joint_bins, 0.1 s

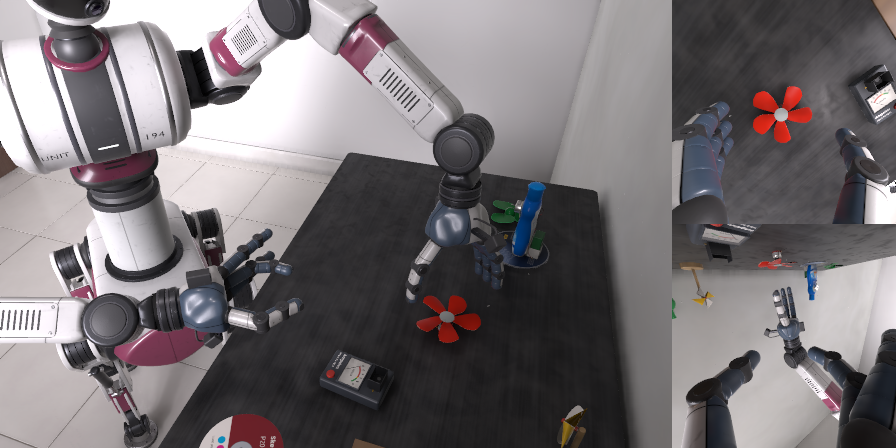R joints 102 21 86 91 30 -11 136, 657 176 165, 19 98 -1, -98 19 0, 55, tips 0 -37 144, 23 102 129, 0 36 146, -23 102 129. L joints 156 10 -23 76 23 -49 49, 713 434 110, 15 -5 -99, -8 -100 4, 122, tips 0 71 145, 23 -69 147, 0 -69 147, -23 -69 147. Torso joints 76. Camera 1170 13 686, -72 34 -61, 44 90 -1

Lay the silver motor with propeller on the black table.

128 128 128 128 128 128 128 112 128 128 128 128 128 128 128 128 128 128 128 128 131 127 127 127 127 124 129 246 128 128 128 128 128 128 128 128 128 128 128 128 128
